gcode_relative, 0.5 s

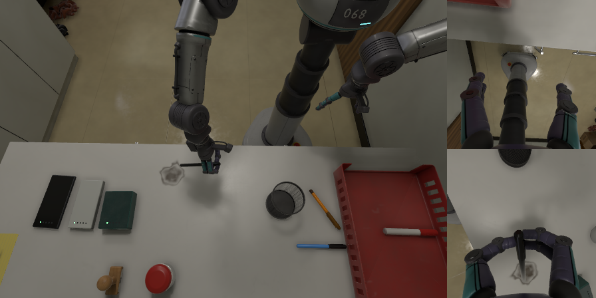R 422 -319 916, 29 30 -91, 94 -26 22, 4, tips 0 -10 82, 8 6 84, -8 6 85. L 276 -9 968, 0 0 -100, 0 -100 0, 83, tips 0 50 96, 8 -49 97, -8 -49 97. Camera 613 -293 1465, -40 -2 -92, -2 100 -1

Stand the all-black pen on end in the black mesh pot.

T1 G91 G1 X39.6 Y87.5 Z79.3 A26.2 B-6.8 C-11.7 S0.0
T1 M100 (middle) 0.0 -1.2 -0.1
